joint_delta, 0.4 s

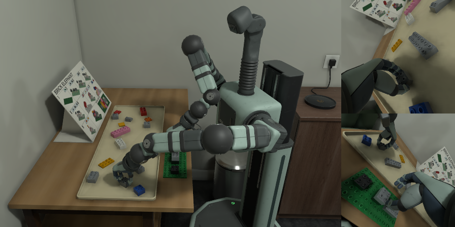R joints 148 -8 70 131 67 -12 62, 355 -14 857, 0 1 -100, 93 -36 0, 43, tips 12 11 105, 20 66 105, 5 67 105, -8 35 50. L joints 115 26 53 88 27 -14 -70, 578 68 802, 0 0 -100, -61 79 0, 29, tips 12 -17 105, 20 -58 106, 5 -59 106, -8 -34 55. Torso joints 572. Base. Camera 674 980 1586, -26 -84 -48, -96 29 0

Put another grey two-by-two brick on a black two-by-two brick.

R489613393521528498493499t500501500i500500500m500499500r500500505 L519511502519504482488482t503471490i498514496m500514494r500500497 T499 B500500500
